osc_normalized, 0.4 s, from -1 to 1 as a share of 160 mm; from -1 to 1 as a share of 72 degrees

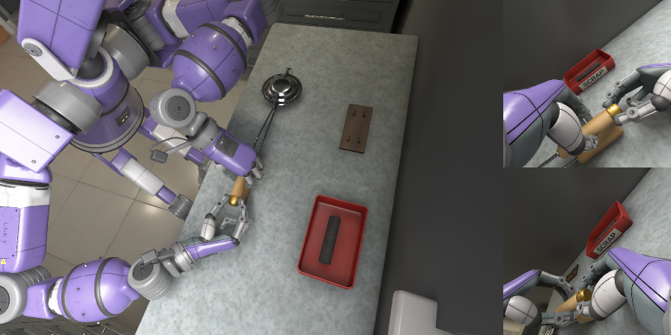R 497 -71 65, -23 97 0, 95 23 -23, 16, tips 15 30 124, 24 62 125, 6 60 125, -10 40 65. L 487 -17 71, 0 -1 -100, -99 -14 0, 18, tips 15 -28 124, 21 -62 126, 4 -61 125, -13 -60 121. Base. Camera 714 -174 633, -35 30 -89, 84 52 -16

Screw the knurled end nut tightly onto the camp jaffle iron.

[0.000, -0.002, 0.002, -0.130, 0.543, -0.001, 0.99, 0.007, 0.006, 0.002, -0.002, -0.002, -0.001, -0.005, -0.006, 0.000, 0.000, 0.000, -0.015, 0.000, 0.000, 0.000, 0.000, 0.000, 0.000, 0.92, 0.000, 0.000, 0.000, 0.000, 0.000, 0.000, 0.000, 0.000, 0.000, 0.000, 0.000, 0.000, 0.000, 0.000, 0.000]
